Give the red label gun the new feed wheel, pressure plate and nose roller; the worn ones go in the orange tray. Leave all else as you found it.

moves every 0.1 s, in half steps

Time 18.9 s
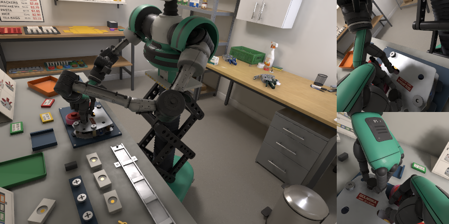C531 R427619441518594470417499445000t515536624i516558625m506544574r490540566l479539560e422594552 L430619425500600499513499401013t516473624i516435625m506454562r490457555l478458550e509584404

R498492500504498501500t500489499i497526500 L488460496502494500500t500493498i500506498
R503474507511482508500t500489502i499514500 L458468485500486500500
R513458520518464517500t500493502i501495499 L427486474500480500500t501494499i501505499
R522468542523454524500i502489500e466460511 L410508470500474500500t501495499m500501501l500500501
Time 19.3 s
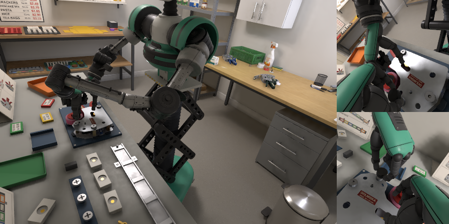C531 R428614443516597480424499435023t515524624i514580626m506544574r490540566l479539560e419591550 L421613423500600500521500402013t515473624i515434625m506454562r490457555l478458550e503581405

R529484559524452526500e470462526 L412526470500470500500t501493499i501507499
R532494564523454524500 L439554478498470500500t501492498i501509497
R529496557519458519500i500498500 L470574487498474502500t500490498i501510497
R521498536512474512500 L491574494498480502500t501489497i502511497l501500500
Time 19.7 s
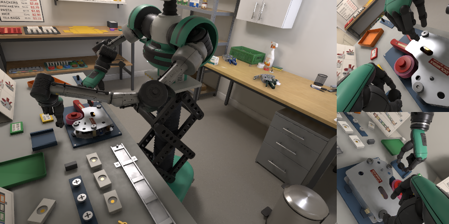C531 R433612455502600498449499414020t515523624i515572626m506544574r490540566l479539560e414584556 L408622418501600500540500408013t515473624i515435625m507455563r490457556l478458551e495580410

L498562498500484502500t501487497i502512497
R502500500502498500500 L500544500t501486496i502512496
L500530500t501492498i501508498
L500516500t500496499i500504499
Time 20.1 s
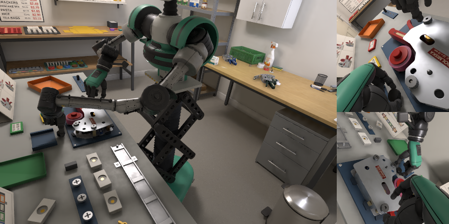C531 R435612457500600500453500412020t515523624i515572626m506544574r490540566l479539560e414583557 L408632418500600500546500411012t515472624i516435625m507455563r490457556l478458551e497583411

Lr500501501
Li500504499m500500501
Lt501494499i501506499l500501501
hold
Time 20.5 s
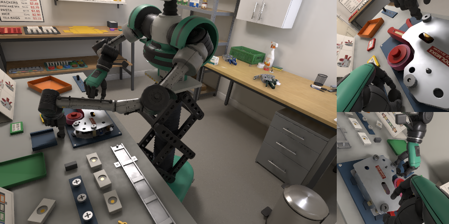C531 R435612457500600500453500412020t515523624i515572626m506544574r490540566l479539560e414583557 L408633418500600500546500411013t515473624i515434625m507455564r490457556l478458551e497583412

hold
L502498502
L504498503
hold
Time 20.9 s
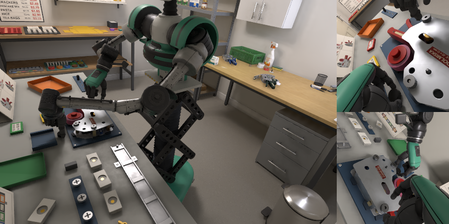C531 R435612457500600500453500412020t515523624i515572626m506544574r490540566l479539560e414583557 L408633418500600500546500411013t515473624i516434625m507455564r490458557l478459552e497584411

hold
L500498500
hold
Lt500497499i500503499
L500498500t501500500i500501500
L500496500t500501500i500499500
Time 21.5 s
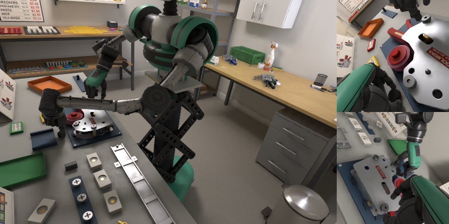C531 R435612457500600500453500412020t515523624i515572626m506544574r490540566l479539560e414583557 L408632418500600500546500411014t516474624i516434625m507455564r490458557l478459552e497584411

Lt500502500i500498500
L500494500t500502500i500498500
L500494500t500503500i500497500
L500488500t500505500i500494500m500501504r500501504l501501502
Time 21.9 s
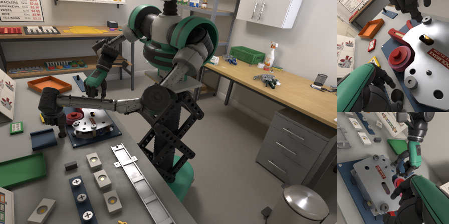C531 R435612457500600500453500412020t515523624i515572626m506544574r490540566l479539560e414583557 L408631418500600500546500411018t515476624i516431625m507455564r490458557l478459552e497583411

L502482500m500500506l501503503
L502470500m500500506l501501505
L502458500m500500506r500502504l500500504
L500446502500492500500l500500502
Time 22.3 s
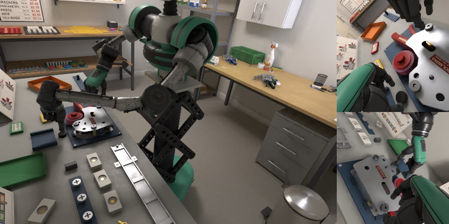C531 R435612457500600500453500412020t515523624i515572626m506544574r490540566l479539560e414583557 L409624418500600500547500412024t515480624i516426625m507456572r490460562l478461557e497582410

L500434502500478500500r500501503l500500502
L514434500500462500500m500500501r500500502
L536446500500450500500r500500502l501500502
L564466502500446500500e596522469
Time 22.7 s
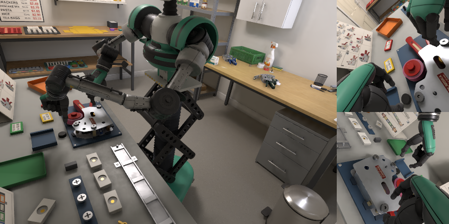C531 R434612457500600500453500412020t515523624i515572626m506544574r490540566l479539560e414583557 L411613418500600499566500425024t515480624i516426625m507456574r490460565l479461559e505583406

R502498500 L586484505500444500500r500499501l500500501
L598498505500444500500
L602502506502444500500
L588506506502448500500
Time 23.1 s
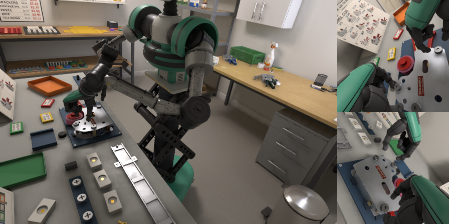C531 R435612457500600500453500412020t515523624i515572626m506544574r490540566l479539560e414584557 L433611419499600499592501460024t515480624i516426625m507456574r490460566l478461560e530587401

L568516507502454498500
L540520504500466498500
L518512503
L504504501500496500500
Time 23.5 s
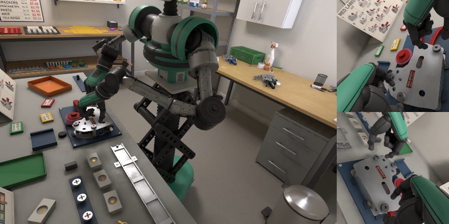C531 R435612457500600500453500412020t515523624i515572626m506544574r490540566l479539560e414584557 L440614420500600499598500478024t515480624i516426625m507456574r490460566l478461560e543586401

hold
hold
R502510500 L501510496500500498500t500499500
R502522502 L501524494500502498500t500494499i500505499r500500499l500500499
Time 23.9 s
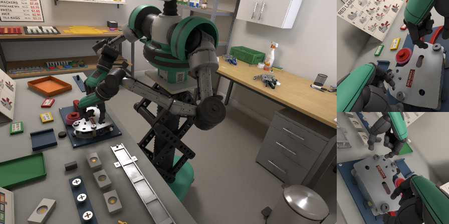C531 R435614457500600500453500412020t515523624i515572626m506544574r490540566l479539560e414584557 L440615419500600500598500479023t515480624i516426625m507456574r490459566l478461560e544587401

R502530502 L501530496t500498500i500501500r499500500
R500528502 L500526500t500498500i500502500
R500522502 L502520500t500493499i500507499m500500498r500500498l501500498
R500514500 L502516500t500499500i500501500m500500501r501500500l501500500
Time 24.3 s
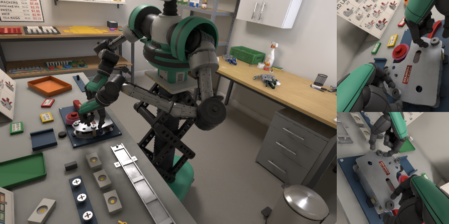C531 R435618457500600500453500412020t515523624i515571626m506544574r490540566l479539560e415585558 L440621419500600500597500478014t515474623i516432624m507456573r490460565l479461558e545588402

R500510500 L500510500t500494499i500505499m500500499r500500499l501500500
R500510500 L500508500t499504501i499496501m500500501r500500502l500500501
R502510502 Lr500500501l500500501
Ri500501500 Lt500505501i500495501
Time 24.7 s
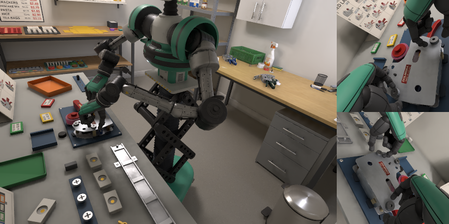C531 R435619457500600499453499412020t515523624i515571625m506544574r490540566l479539560e416586559 L440621419500600500597500478017t515476624i515432625m507456574r490460566l479461559e545588402

hold
Li499495501
R501508504 L500504500i499494501
R510502516 L512500498
R518496527 L525496494i499493501
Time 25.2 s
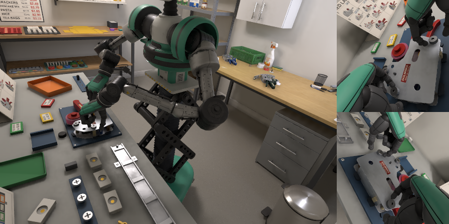C531 R436619459500600499452499412021t515523624i515573625m506544574r490540566l479539560e416586560 L442621419500600500597500478021t515478624i515427626m507456574r490460566l479461560e546587402

R524494526 L527496486i499495501
R528496517 L521496481i500500501
R528498513502500500500i501492500 L519498481i500505500
R526498514i501487499 L521500483i501509499
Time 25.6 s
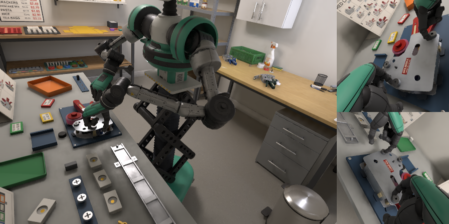C531 R440618461500600500452500412026t515523624i515583626m506544574r490540566l479539560e416586561 L446621415500600500598500478025t515478624i514420626m507456574r490460566l479461560e551584401

R520500517i501483499 L519500493i501511499
R507500517i501483498 L516498502i502510499
R494500513i500494499 L506498511i501507499
R485498506i500502500e492488511 L499500516
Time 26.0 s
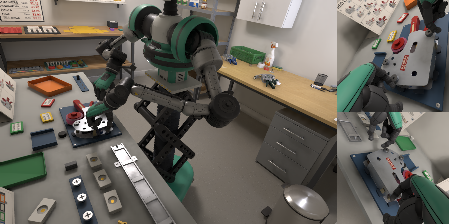C531 R441618464500600500452500412017t515523624i516566625m506544574r490540566l479539560e417586562 L448620415500600500598500478018t515478624i515433625m507456574r490460566l479461560e554582400

R478500501i499505500 L493502519
R474498496 L490500523i501498500
R471498493i499506501 L485500528i500494501
R469500491i498509502 L480502527i500491502
